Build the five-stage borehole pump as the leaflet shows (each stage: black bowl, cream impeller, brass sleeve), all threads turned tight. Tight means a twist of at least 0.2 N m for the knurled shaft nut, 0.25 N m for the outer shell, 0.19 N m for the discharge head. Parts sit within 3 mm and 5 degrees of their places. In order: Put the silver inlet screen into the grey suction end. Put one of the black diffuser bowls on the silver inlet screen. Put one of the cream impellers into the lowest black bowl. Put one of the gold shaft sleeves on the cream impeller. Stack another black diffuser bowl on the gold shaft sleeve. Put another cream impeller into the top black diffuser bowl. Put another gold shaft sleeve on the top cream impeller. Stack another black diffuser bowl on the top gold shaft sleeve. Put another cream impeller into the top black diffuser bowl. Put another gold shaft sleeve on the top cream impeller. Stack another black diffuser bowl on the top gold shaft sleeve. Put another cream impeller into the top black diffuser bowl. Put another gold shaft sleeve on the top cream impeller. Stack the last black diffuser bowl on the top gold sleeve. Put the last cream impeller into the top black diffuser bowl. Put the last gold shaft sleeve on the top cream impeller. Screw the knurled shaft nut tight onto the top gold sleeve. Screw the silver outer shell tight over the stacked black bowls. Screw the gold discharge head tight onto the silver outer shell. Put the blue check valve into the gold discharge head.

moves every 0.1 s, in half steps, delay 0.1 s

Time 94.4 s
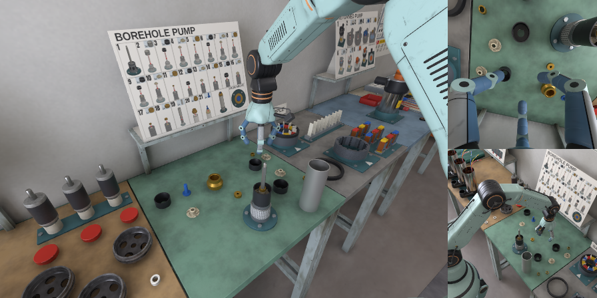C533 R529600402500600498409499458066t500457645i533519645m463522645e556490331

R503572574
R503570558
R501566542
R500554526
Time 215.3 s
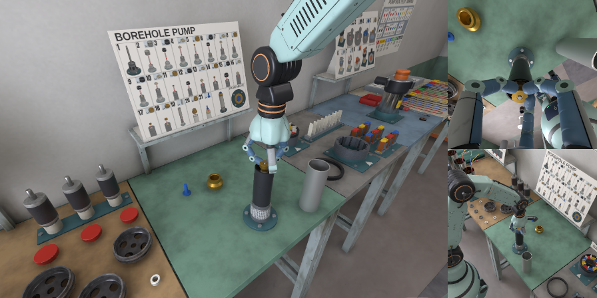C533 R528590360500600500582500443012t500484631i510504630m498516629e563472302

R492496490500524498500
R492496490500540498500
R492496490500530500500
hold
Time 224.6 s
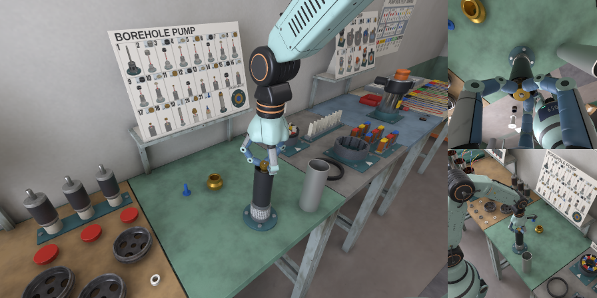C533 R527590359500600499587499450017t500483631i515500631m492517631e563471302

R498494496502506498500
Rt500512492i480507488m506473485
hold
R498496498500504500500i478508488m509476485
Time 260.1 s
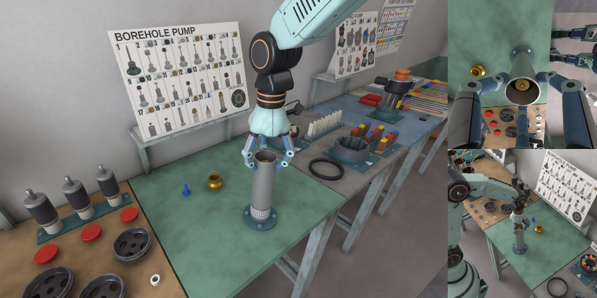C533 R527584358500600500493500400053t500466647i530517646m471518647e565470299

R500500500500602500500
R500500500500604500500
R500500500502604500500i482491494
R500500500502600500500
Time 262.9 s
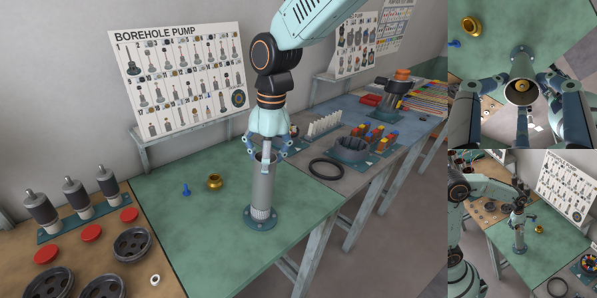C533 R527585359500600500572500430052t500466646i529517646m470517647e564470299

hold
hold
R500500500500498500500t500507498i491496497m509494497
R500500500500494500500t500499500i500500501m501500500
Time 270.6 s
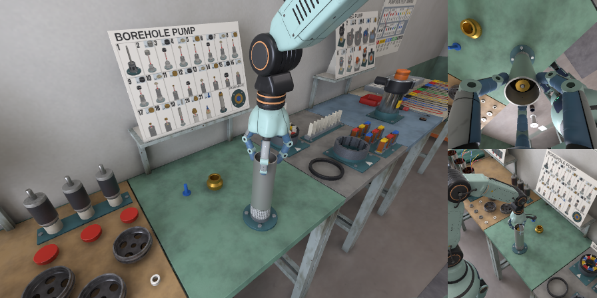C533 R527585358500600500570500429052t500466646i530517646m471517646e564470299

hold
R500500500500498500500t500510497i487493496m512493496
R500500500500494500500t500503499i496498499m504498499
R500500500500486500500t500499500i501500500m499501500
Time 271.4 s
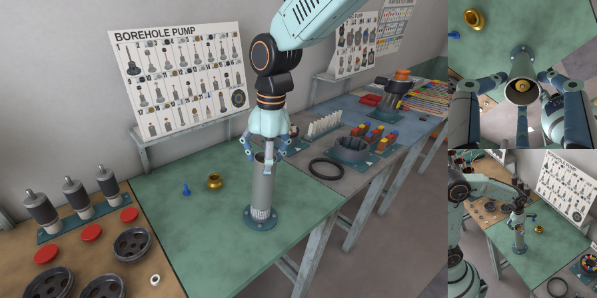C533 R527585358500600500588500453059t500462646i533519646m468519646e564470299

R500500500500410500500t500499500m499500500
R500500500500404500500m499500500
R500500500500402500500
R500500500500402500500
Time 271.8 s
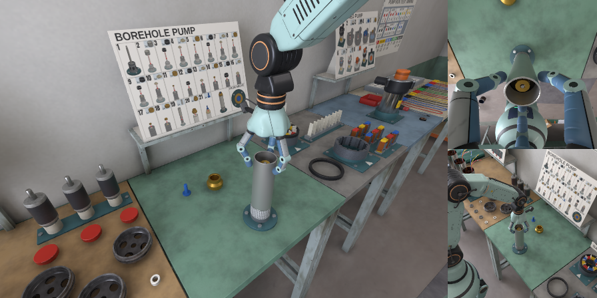C533 R527585358500600500599500514060t500462646i533519646m467519646e564470299

R500500500500400498500i501501500
R502500500500402498500
R500500500498404500500
R500500500498402500500
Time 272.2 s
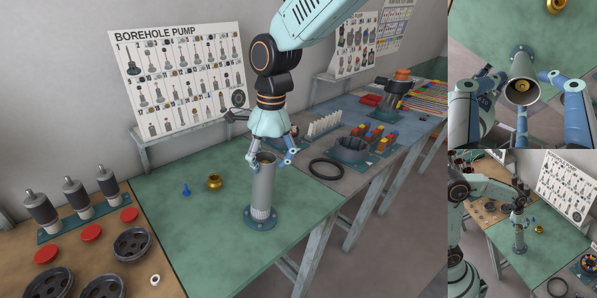C533 R527585358500600500554500584061t500462646i534520646m467519646e564470299

R500500500500402500500
R500500500500402500500
R500500500500402500500
R500500502500402500500
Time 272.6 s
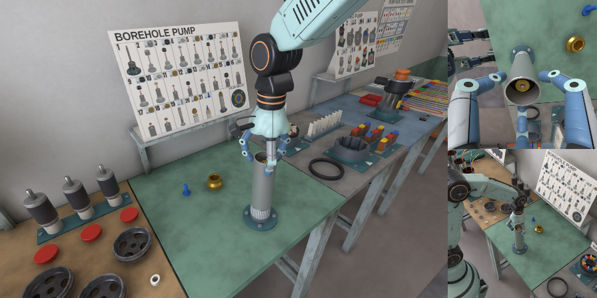C533 R527585358500600500490500600061t500462646i534520646m467519646e564470299

R500500500500402500500
R500500500500400498500
R500500500500402498500
R500500500498402500500
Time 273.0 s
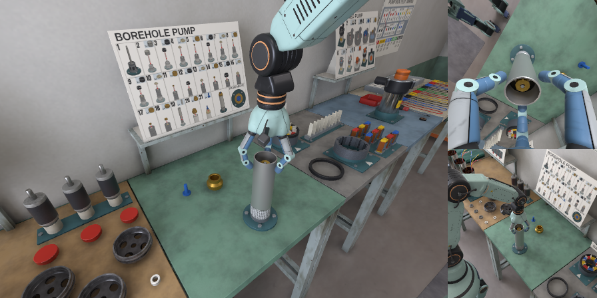C533 R527585358500600500425500566061t500462646i534520646m467519646e564470299

R500500500498400500500
R500500500500400500500
R500500500500408500500
R500500500500442500500
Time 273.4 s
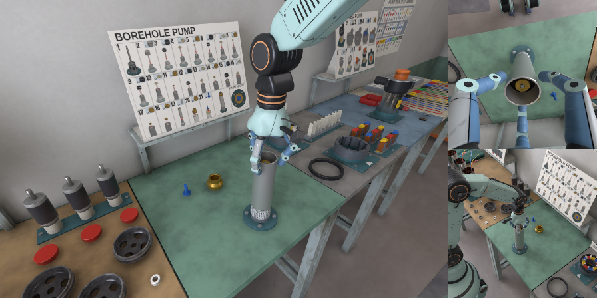C533 R527585358500600500400500497061t500462646i534520646m467519646e564470299

hold
hold
hold
R500500500500502500500t500504500i496498500m504498500
R500500500500506500500
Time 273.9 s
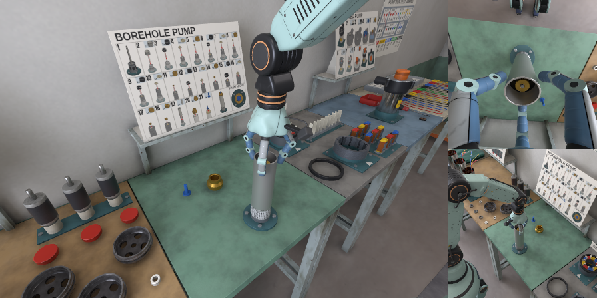C533 R527585358500600500402500481061t500462646i534520646m467519646e564470299

R500500500500514500500t500504500i496498500m504498500
R500500500500526500500t500499500i496498500m499500500
R500500500500540500500t500503499i496498499m504497499
R500500500500556500500t500511498i487493496m513491496
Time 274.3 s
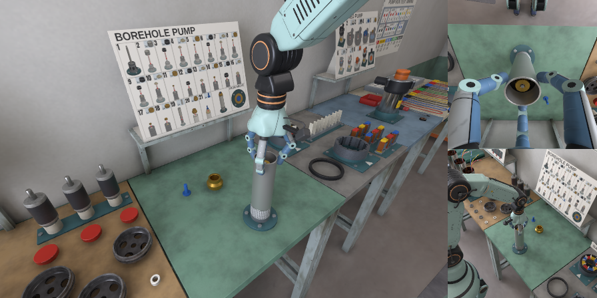C533 R527585358500600500400500492056t500464646i531518647m469518647e564470299

R500500500500576500500t500518495i478488491m522487491
R500500500500592500500t500518494i476487490m524486490
R500500500500598500500
R500500502500600500500
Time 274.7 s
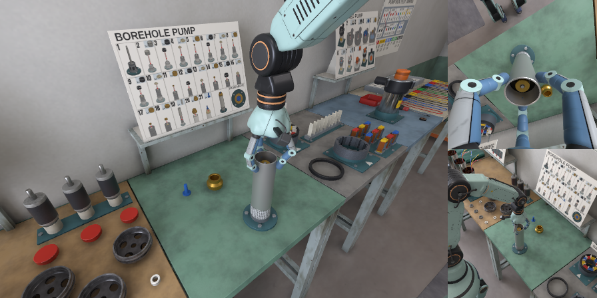C533 R527585358500600500411500545052t500467646i530516646m471518646e564470299

R500500502502598500500i476489490
R500498500502600500500
R500498500500600502500
R500500500500600502500
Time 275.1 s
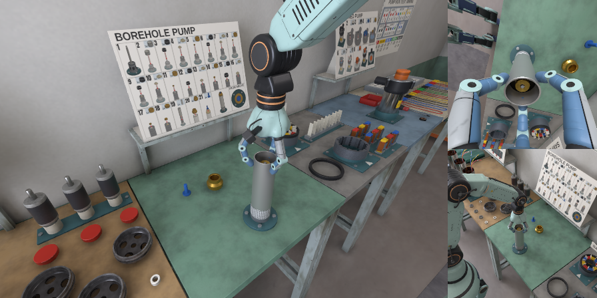C533 R527585358500600500467500594051t500467646i530516646m471518646e564470299

R500500500500602500500
R500498500500598500500
R500498500502600500500
R500500500502602500500
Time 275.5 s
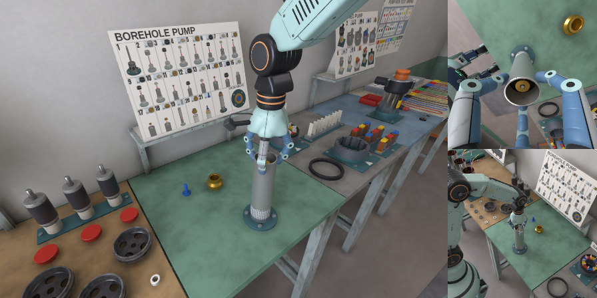C533 R527585358500600499541501591051t500467646i530515646m472518646e564470299

R500500502500600500500i475492490m520483490
R500498502500594500500i473495490m517479490
R502498500500560500500i472500491m514473490
Rt500518494i472503492m513470490
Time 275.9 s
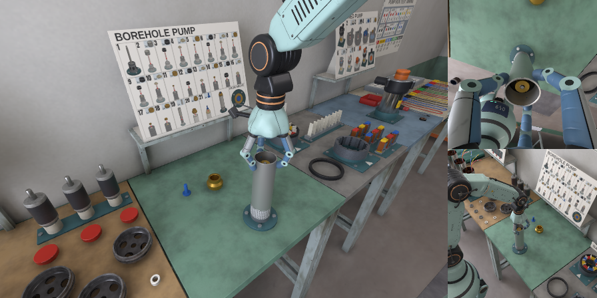C533 R527585359500600499592500540051t500466646i532508645m477526646e564470299

Ri472506492m512469490
Ri472507492m511468490
Rt500514496i478503495m511475493
R502498496500504500500t500505499i493500499m505493499
R502492496t500499500i501500500m501502500
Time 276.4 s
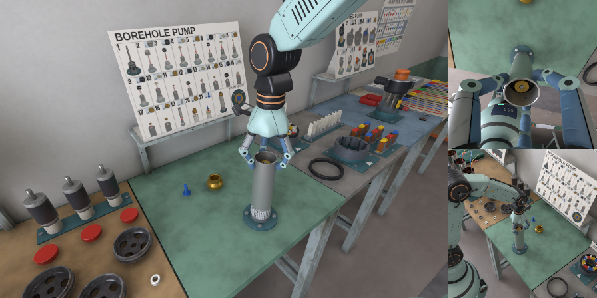C533 R527585359500600500595500532051t500466646i531508645m475524646e564470299

R502478498t500497500i502501500m498503500
R500460498500500500500t500495499i503503499m496503499
R496442504500492500500t500493500i505508500m491501500
R486434514500478500500t500495500i504511500m491496500
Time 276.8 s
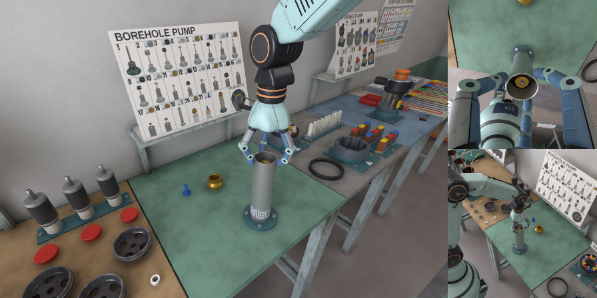C533 R527580359500600500595500532058t500463646i535509646m474527646e566469297

R461460539500452500500i502509501m493495500
R439492561500428498500i500505501m496495500
R431524567500414498500i499502501
R437544561500410500500
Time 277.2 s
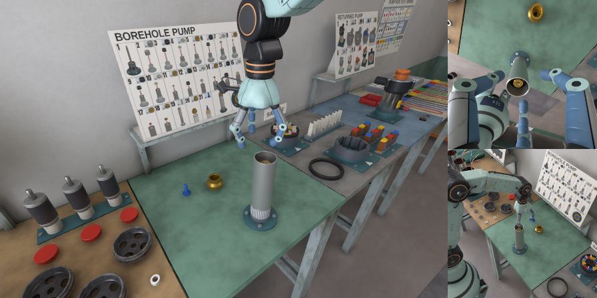C533 R519571366500600500579500562068t500458646i538520646m465523646e563471301

R445552553500408500500i499501500
R451556547500408500500
R455560545500408502500
R457566543500408502500
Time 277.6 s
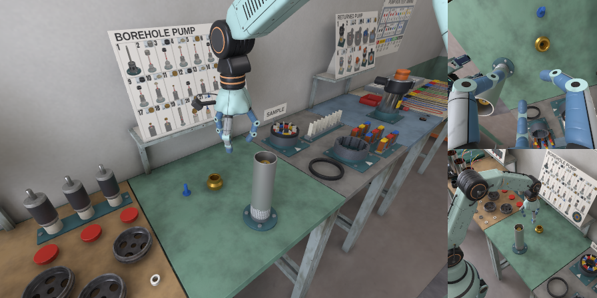C533 R507582378501600499521500598068t500458646i536521647m464521646e552480315

R461568539500410502500
R463574537502408500500
R465582535502410500500
R468586531500414502500
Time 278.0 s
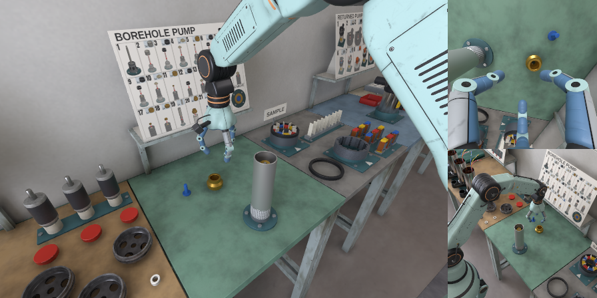C533 R498597387501600499452501588068t500458646i536521647m464521646e543492326

R474586524500424502500
R484576516502444500500
R492560508502466500500
R496544502500484502500
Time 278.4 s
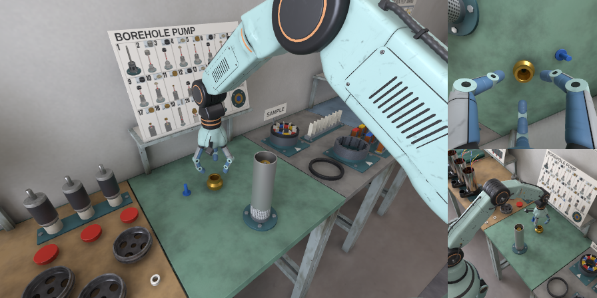C533 R492617393501600499411501546068t500458646i536521647m464521646e535507335

R498522500500496502500
hold
R500500500502500500500
hold
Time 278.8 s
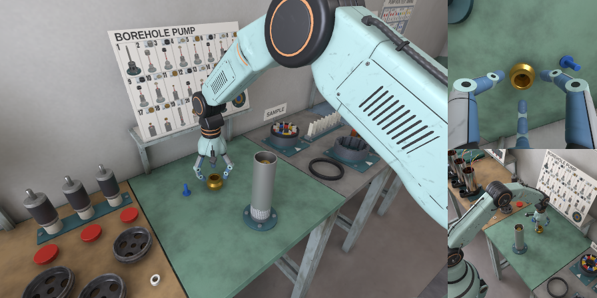C533 R492622393500600499410500543068t500458646i536521647m464521646e535509336

hold
R500526502t500501500m500499500
R500552502
R500554502
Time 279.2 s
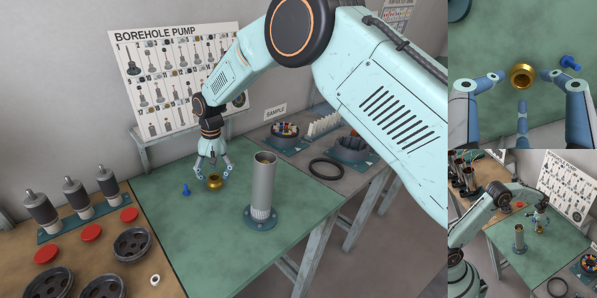C533 R492624393500600500410500543068t500458646i536521647m464521646e534510336

R500536502
R502520498
hold
R500500500
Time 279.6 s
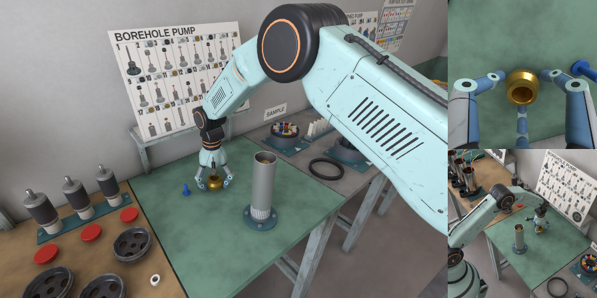C533 R492633393500600500410500543067t500459646i536521647m464521646e533515339

hold
Rt500505500i496498500m504498500
hold
Rt500505500i496498500m504498500
Rt500505500i496497500m504498500
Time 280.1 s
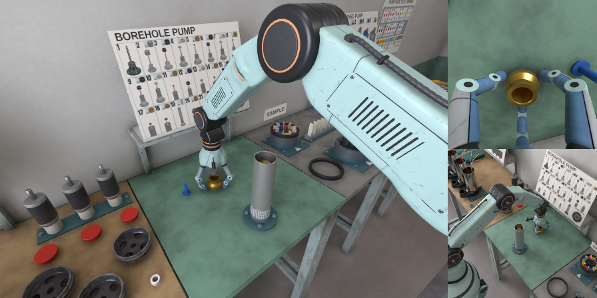C533 R492633393500600500410500543062t500462646i534520647m466519646e533515339

Rt500505500i496497500m504498500
Rt500499500i496497500m504498500
Ri500500499m504498500
Rt500505499i495497499m504498499
Rt500513497i486492496m512493496
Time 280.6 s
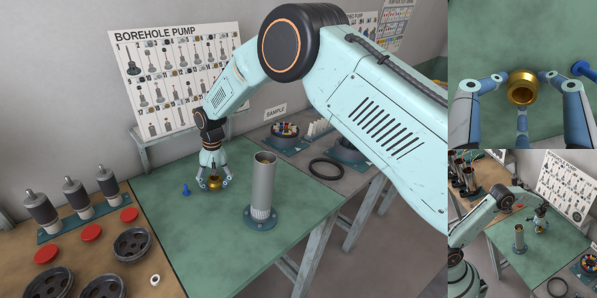C533 R492632393500600500410500543055t500463647i532518647m470517647e533515339

Rt500519495i478488492m520489492
Rt500519494i477487491m522487491
hold
hold
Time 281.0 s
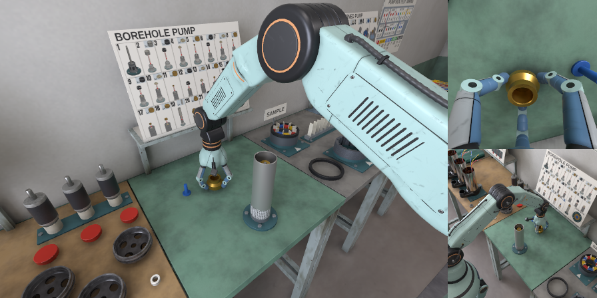C533 R492633393500600500410500543051t500467647i529517646m471516646e533515339

R500482500500498500500m521488491
R500460500500494500500
R502438498500480500500
R506422494500462500500
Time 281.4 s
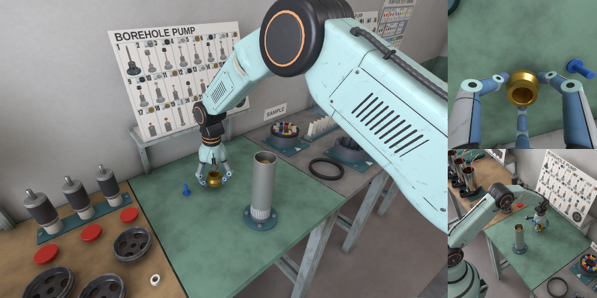C533 R492627393500600500408500539051t500467647i529518646m471516646e533513338

R510408490500442500500
R516402484498428498500
R522402478498418498500
R528408474500412500500
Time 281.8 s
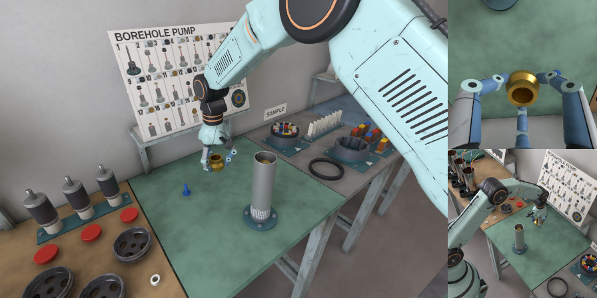C533 R494607391500600500400500492051t500467647i529518646m471516646e538501332

R534414469500412500500
R535420465498412498500
R539424461498410498500m522489491
R543430457500412498500
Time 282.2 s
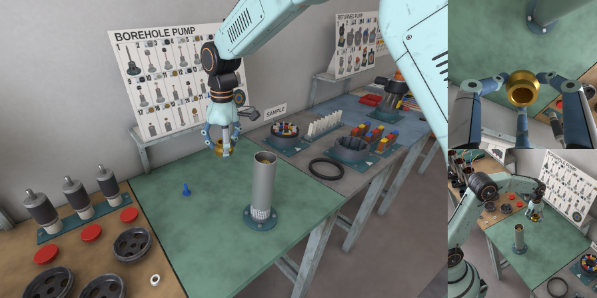C533 R502589383500600500428500431051t500467647i529518646m471516646e546487322

R549434451500412498500
R555438447498410498500
R559444443498414498500
R563450439498420498500
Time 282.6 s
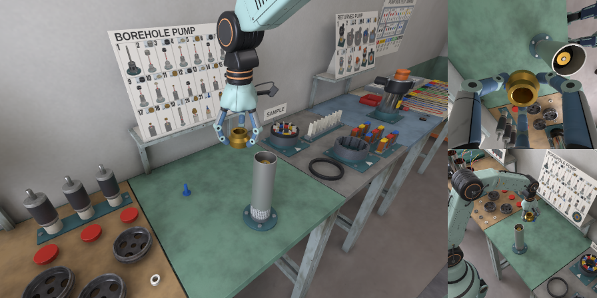C533 R513575373500600500487500401051t500467647i529518646m471517646e556476309

R559468441498436498500
R551484447500452500500
R537502463500472500500
R522512480498488498500
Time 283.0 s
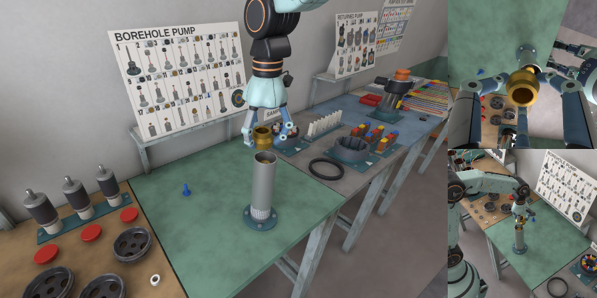C533 R525569360499600501530501405051t500467647i529518646m471517646e567468295

R508510492
R502502498
hold
hold
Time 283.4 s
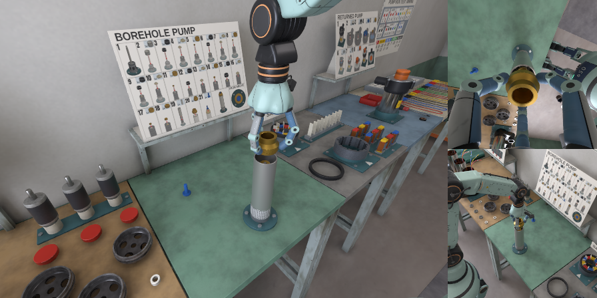C533 R527571359500600500533500406051t500467647i529518646m471517646e568468293

hold
R500510500
R500520498
R500520498
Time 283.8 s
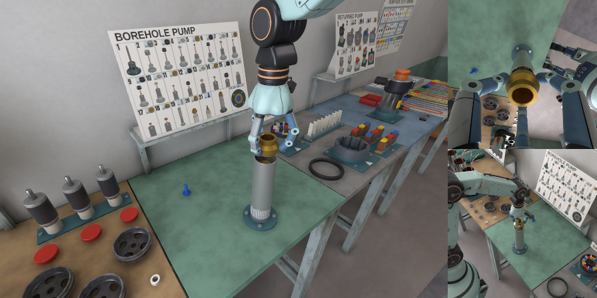C533 R527573359500600500533500406051t500467647i529518646m471517646e568468294

R498516500
R500514500i478487490m522490491
R500510498
R500504500
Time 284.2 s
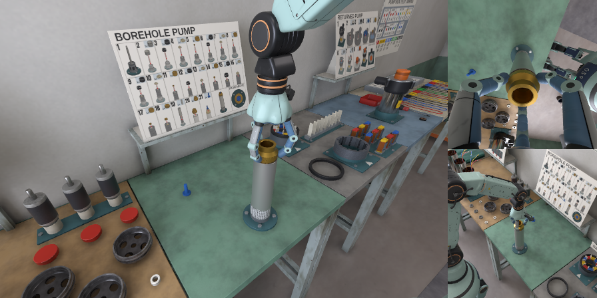C533 R527577358500600500533499406051t500467647i529518646m471517646e566469295

R500500500
hold
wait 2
R500498500500518500500t500516494i479488491m520491492
R500500500500542500500t500515495i480488492m519492493
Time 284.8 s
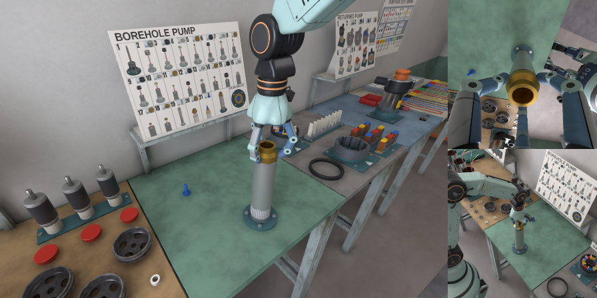C533 R527578358500600500533500406051t500467647i529518646m472517646e566469296

R502500500502570500500i481489493m518492494
R502498498502596500500t500514495i481490493m517492494
R500500498500606500500
R500500500500604500500i482490493
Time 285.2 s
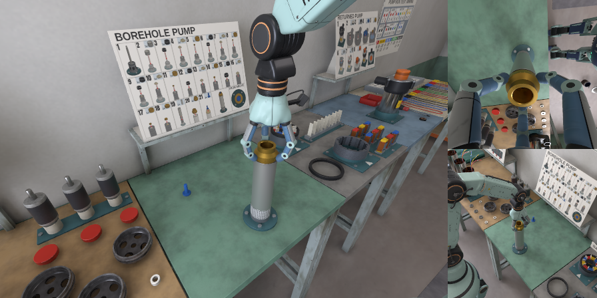C533 R527578358500600500482500402051t500467646i530517646m472517646e567469295

R500498500500604500500
R500500498500608500500t500513495m517492494
R500500498500604500500i482491493
R500498498500604500500
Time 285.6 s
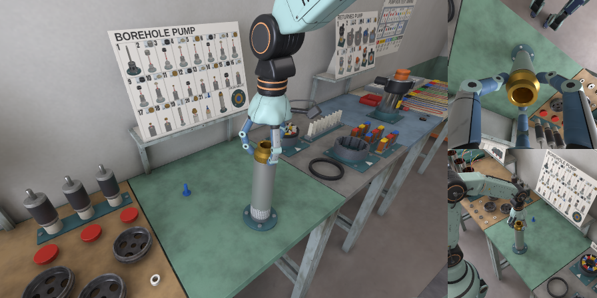C533 R527578359500600500416500445051t500467646i530517646m472517646e566469296

R500498498502608500500
R500500500502608500500
R500498500500606500500
R500498500500604500500
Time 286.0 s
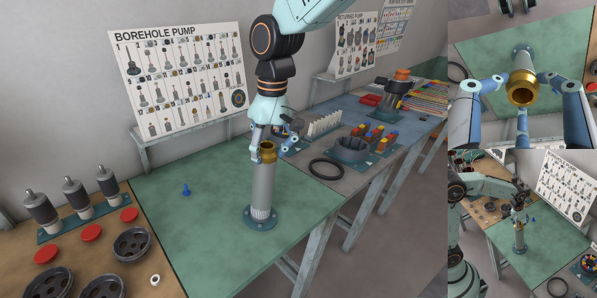C533 R527578359500600500403500523051t500466646i529518646m471517646e566469296

R500500500500606500500
R498498500500606502500
R498498500500606502500
R500500500500606500500
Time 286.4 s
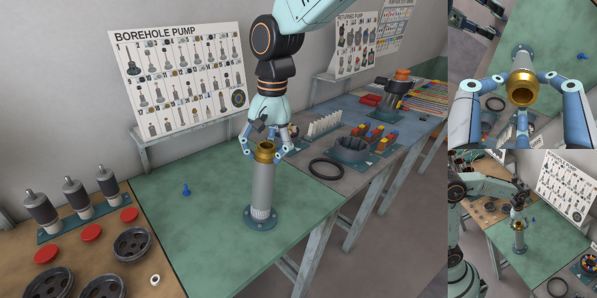C533 R527578358500600500449500586051t500466646i529518646m471517646e566469296

R498498500500606500500
R498498500500606500500
R500498500500606500500
R500498502502608500500
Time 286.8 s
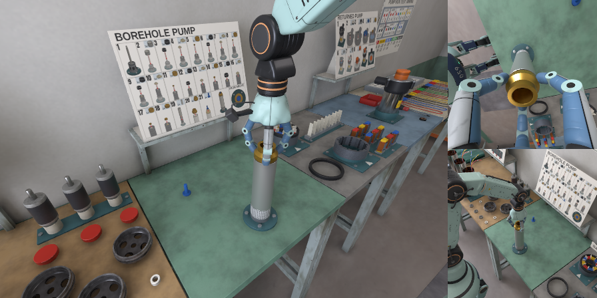C533 R527578358500600499526500596051t500467646i529518646m471517646e566469296

R500500502502608502500
R500498502500606502500
R500498502500604500500
R500498502502606500500
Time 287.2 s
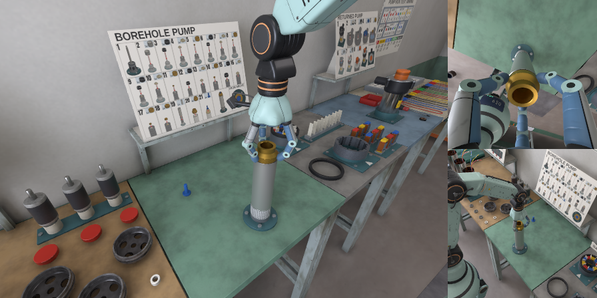C533 R527578358500600499588500547051t500466646i529518646m471517646e566469296

R500498502502606500500
R500498502500604502500
R500498502502608502500
R500498502502600500500t500513497m516493495
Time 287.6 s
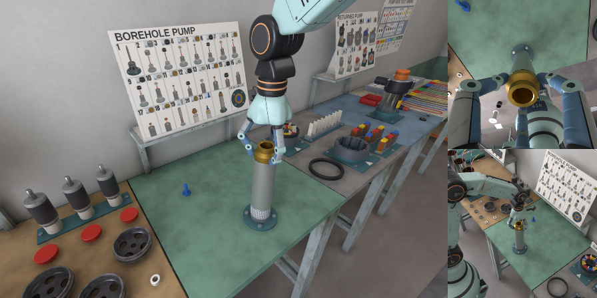C533 R527578358500600499595500469051t500467646i529518646m471517646e566469296

R500498502500560500500
R502498502500520500500
Rm517492494
hold
